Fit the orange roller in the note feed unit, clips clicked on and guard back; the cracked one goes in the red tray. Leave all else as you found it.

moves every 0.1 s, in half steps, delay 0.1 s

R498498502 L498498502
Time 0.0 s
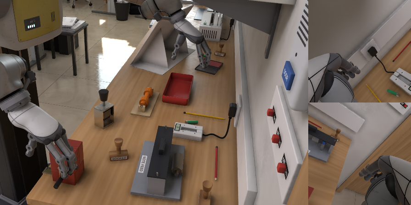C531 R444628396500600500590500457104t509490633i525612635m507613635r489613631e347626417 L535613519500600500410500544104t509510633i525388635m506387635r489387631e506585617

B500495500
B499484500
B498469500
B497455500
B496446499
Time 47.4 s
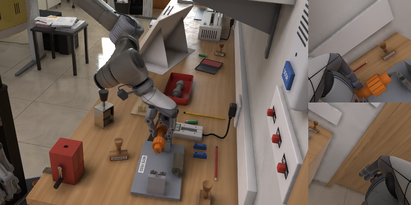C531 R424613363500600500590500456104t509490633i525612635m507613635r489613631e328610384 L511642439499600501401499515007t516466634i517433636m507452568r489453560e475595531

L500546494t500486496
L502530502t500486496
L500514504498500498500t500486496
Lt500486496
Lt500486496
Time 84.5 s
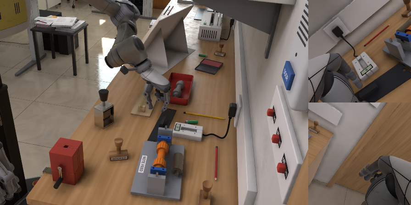C531 R424613364500600500590500456104t509490633i525612635m507613635r489613631e328610384 L510653500500600500404500528016t515472634i517426636m507453581r489457572e471597596

L535538491
L527544494500500500500
L512544499
L504534502
L500522502
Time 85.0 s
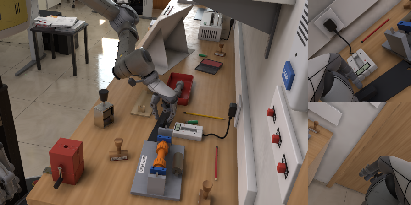C531 R424613363500600500590500456104t509490633i525612635m507613635r489613631e328611384 L515664498500600500404499528016t515472634i517426636m507453581r489457572e470601592

L498510502
hold
hold
Lt500498500i499503500
Lt501495500i500506500
Lt501492500i500509500
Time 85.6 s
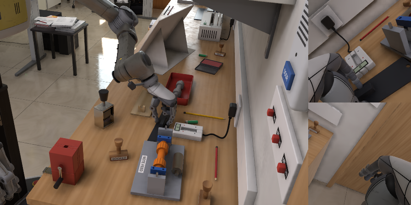C531 R424613363500600500590500456104t509490633i525612635m507613635r489613631e328610384 L515666498500600500404500528014t515471634i516428636m507453581r489457572e469601591

Lt502490500
Lt501496500i501507500
Lt501496500
Lt500498499i501506498m500500499r500500499
Lt501492497i502509496m500500497r500500497
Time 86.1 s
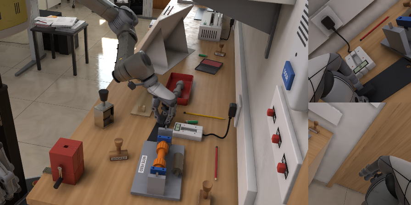C531 R424613363500600500590500456104t509490633i525612635m507613635r489613631e328610384 L515665498500600500404500528003t516463635i517436637m507453581r489457572e469601592

Lt501488496i502513495m500500496
Lt501487496r500500497
Lt501487496m500500497r500500497
Lt501487496m500500497r500500497
Lt501487496m500500497r500500497
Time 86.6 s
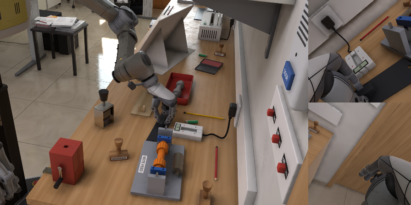C531 R424613363500600500590500456104t509490633i525612635m507613635r489613631e328611384 L515666498500600500404500528001t516463634i517438635m507453576r489457567e469602592

L500496502t501488496m500500497r500499497
L499486508e508488505
L501474514t501488496m500500497r500499497e509480511
L501454512e513474513
L499434508t501488496m500500497r500499498e517468509
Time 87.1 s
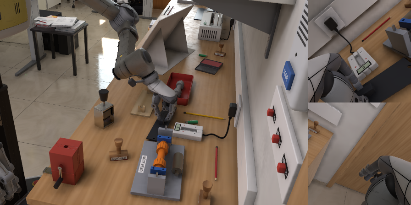C531 R424613363500600500590500456104t509490633i525612635m507613635r489613631e328610384 L516662500500600500404500528001t516463634i517437635m507452571r489455563e470599593

L498414504e523460508
L498406500t501488496m500499497r500499499
L498420494
L499444484
L497470462500498502500
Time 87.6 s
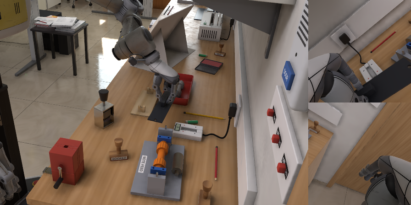C531 R424613364500600500590500456104t509490633i525612635m507613635r489613631e328610384 L516642499500600500404500528002t516462634i517437635m507451568r489454561e475591596

L495486435500494500500
L492496413502492500500e521516405
L492496399502494500500e520514393
L490494395500494500500e515512387
L488494395500492498500e507512386
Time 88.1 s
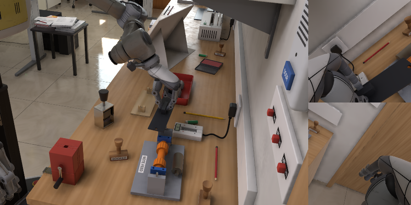C531 R425613363500600500590500456104t509490633i525612635m507613635r489613631e328610384 L515640479499600501403499524002t516462634i517437635m507451568r489454561e480593577

L490492395498492498500e503506386
L490494397498494498500e497502385
L492494397500494500500e491496385
L492494399500492500500e486492387
L493496409498492498500e484490398
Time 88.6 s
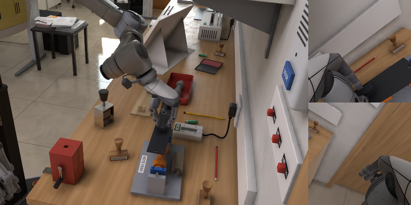C531 R424613363500600500590500456104t509490633i525612635m507613635r489613631e328610384 L513639449499600501401499516002t516462634i517437635m507451568r489454561e479593542

L493498427498494498500e482490418
L495506456
L498516480
L498514498
L500504504
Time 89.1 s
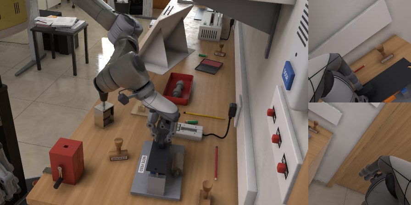C531 R424613363500600500590500456104t509490633i525612635m507613635r489613631e328610384 L512641437500600501401499514002t516462634i517437635m507451568r489454561e476592530

hold
hold
L500500502498500498500
L502504502498498496500
L502510504
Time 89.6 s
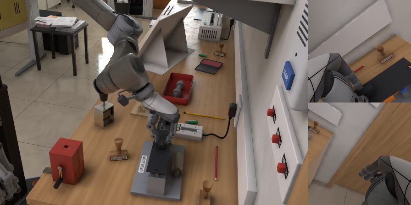C531 R424613363500600500590500456104t509490633i525612635m507613635r489613631e328610384 L512642437501600500401501513002t516462634i517437635m507451568r489454561e476593530

L500516504
L498518504
L498518504
hold
L498504502
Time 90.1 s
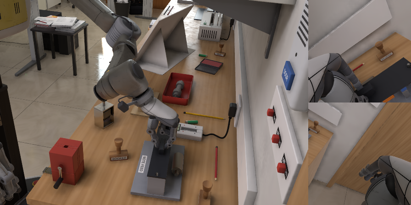C531 R424613363500600500590500456104t509490633i525612635m507613635r489613631e328610384 L512646437502600500401502513002t516462634i517437635m507451568r489454561e474595530

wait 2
Lt501491497i501509497r500499500
Lt500497499i500503499r500499500
Lt500501500i500499500r500501500
Lr500501500
Li500499500
Lt500501500i500499500
Lt500503500i500497500
Lt499508500i499491500m500501503r500501503
Lt498511500i499488500m500501505r500501506
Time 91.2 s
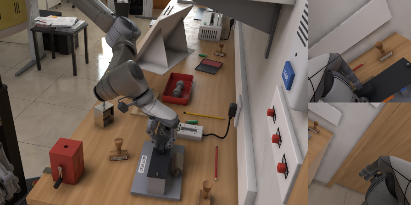C531 R424613363500600500590500456104t509490633i525612635m507613635r489613631e328610384 L512646437502600500401502513006t516465634i517435635m507451568r489455561e474595530

Lt498511501i499488500m499501508r500502507
Lt498509501i499492500m499501507r500501506
Lt500503500i500497500m500499504r500501504
Lt500498500i500503500m500500502r500500503
Lt500496500i500505500m500500502
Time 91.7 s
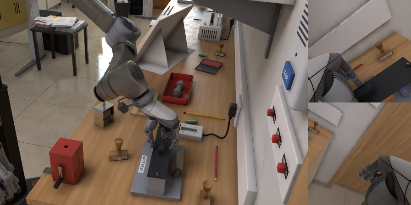C531 R424613363500600500590500456104t509490633i525612635m507613635r489613631e328610384 L512647437502600500401502513024t514477634i516421635m507453577r489457570e474595530

Lm500500502
L500498504t500497500m500500502
Lt500499500i500501500m500500502
Lt501495499i501505499m500500501
L500496504t500491498i501509498m500500497r500500497
L500486504t501490498i501510498
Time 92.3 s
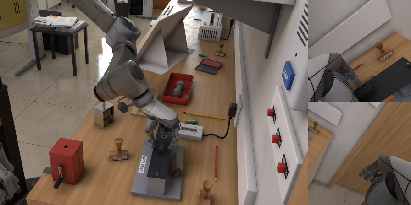C531 R424613363500600500590500456104t509490633i525612635m507613635r489613631e328610384 L512647437502600500401502513018t515474634i516425635m507453579r489457571e474595530

L498474502t501490498
L498456502t499500500i500499500m500501500
L492444505t499505501i500495501m500500502r500500502e514478499
L475444512t498512502i499489502r500500503e514482507
L456452523t498513501i499487501m500500502e509494513
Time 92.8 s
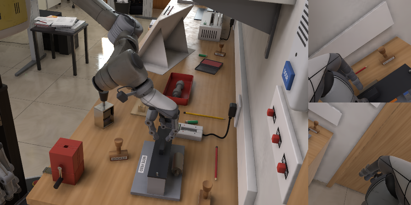C531 R424613363500600500590500456104t509490633i525612635m507613635r489613631e328610384 L511637438502600500401502513010t516468633i517430634m507454577r489457569e476593531

L433464531t498513500i499487500m500500502e501508518
L419472538t499510500i500491500e497518520
L415476540e493520516
L419480536e491520511
L438484527i500499500
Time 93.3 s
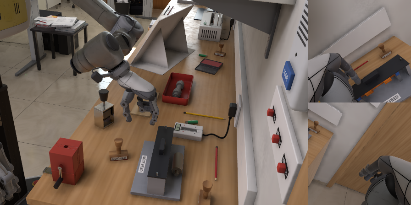C531 R424613363500600500590500456104t509490633i525612635m507613635r489613631e328611384 L493629445502600499401503513034t513484634i517415635m507453580r489457571e477595537

L460492519
L481496511
hold
hold
L498498502
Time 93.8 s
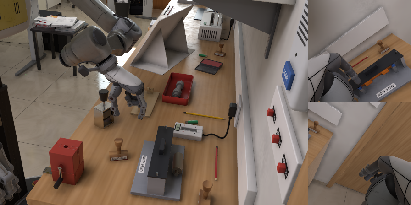C531 R424613363500600500590500456104t509490633i525612635m507613635r489613631e328610384 L486628448502600500401502513035t513485634i516414635m507453580r489457571e475598538

hold
hold
hold
hold
hold
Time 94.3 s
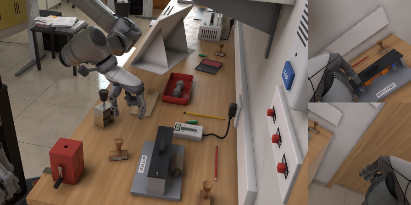C531 R424613363500600500590500456104t509490633i525612635m507613635r489613631e328610384 L486628448502600500401502513035t513485634i516414635m507453580r489457571e475598537

hold
hold
hold
hold
hold
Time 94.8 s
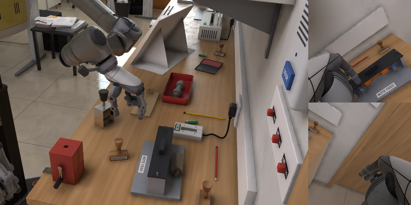C531 R424613363500600500590500456104t509490633i525612635m507613635r489613631e328610384 L486628448502600500401502513035t513485634i516414635m507453580r489457571e475598537

done
